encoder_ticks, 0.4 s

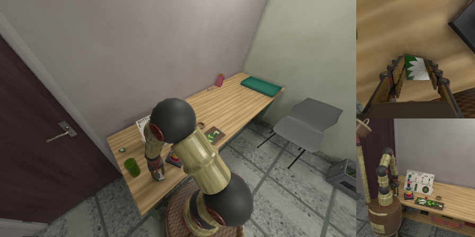R joints -6 -4 47 119 0 19 26, 370 36 32, 0 0 -100, -34 -94 0, 47. Torso joints 177. Base. Camera 38 139 892, 54 -46 -70, -64 -77 0
1980,1999,2581,3396,2048,2262,2345,47,177,0,0,2048

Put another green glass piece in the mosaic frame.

1978,1882,2517,3466,2040,2317,2274,42,177,0,0,2048
